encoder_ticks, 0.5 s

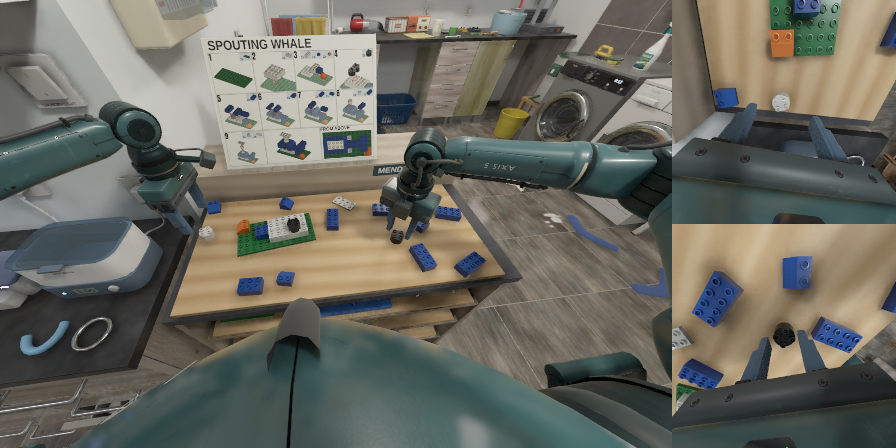R joints 86 50 -95 108 -95 83 -77, 437 -209 52, 0 0 -100, -70 -72 0, 38. L joints 88 50 -90 91 89 -89 -55, 504 266 94, 0 -1 -100, -99 12 0, 73. Torso joints 398. Base. Head -7 48. Camera 107 -10 464, 66 -9 -74, -13 -99 0
3025,2615,971,3277,966,2996,1169,38,3054,2612,1028,3086,3062,1038,1421,73,398,0,0,2048,1963,2595

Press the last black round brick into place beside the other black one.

3001,2610,961,3269,943,2972,1169,38,3054,2612,1028,3086,3062,1038,1421,73,398,0,0,2048,1964,2594
